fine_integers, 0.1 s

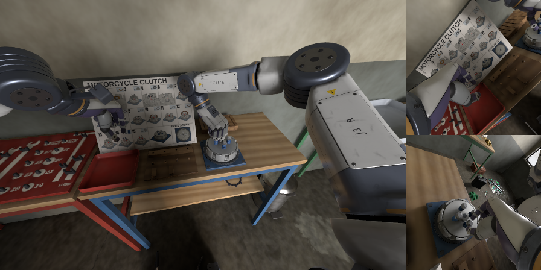R 533 -139 937, -1 1 -100, -73 -69 0, 9, tips 15 30 125, 15 64 125, 7 43 74, -9 40 66, -21 40 59. L 497 177 1033, 0 0 -100, -97 26 0, 11, tips 15 -28 124, 15 -66 126, 7 -43 74, -10 -40 66, -22 -39 59. Base. Camera 133 -14 1308, 75 -13 -65, -18 -98 0
53261,-13895,93659,-28804,12421,142,890,1505,2970,12458,1527,6397,12535,670,4322,7394,-945,4024,6557,-2099,3955,5944,49740,17695,103261,-19100,24918,-5,1132,1503,-2829,12419,1537,-6582,12572,668,-4340,7385,-969,-4040,6588,-2159,-3890,5948,0,0,0

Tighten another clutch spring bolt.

53238,-14000,93659,-30977,5088,156,815,1535,2970,12452,1542,6434,12530,666,4329,7411,-942,4027,6509,-2081,3954,5959,49735,17656,103274,-19099,24914,-9,1155,1503,-2836,12421,1525,-6559,12569,664,-4347,7402,-971,-4040,6599,-2068,-3891,5958,5,1,0
